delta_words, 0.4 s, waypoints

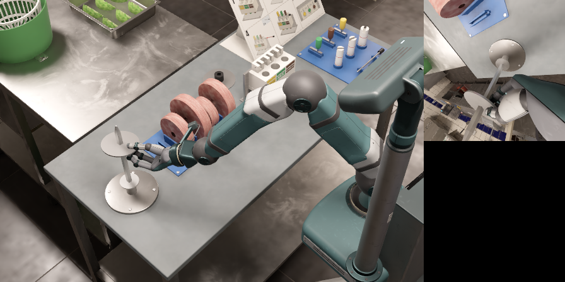R -288 1302 1115, -93 -25 28, -28 96 -6, 0, tips 16 38 124, 22 52 124, 4 53 124. Base. Camera 1535, -3 75 66, 100 4 0

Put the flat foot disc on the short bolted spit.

R left 2 down 101 near 1 tipnear 2 tipright 8t500515495i499491496m500496499 B500500500
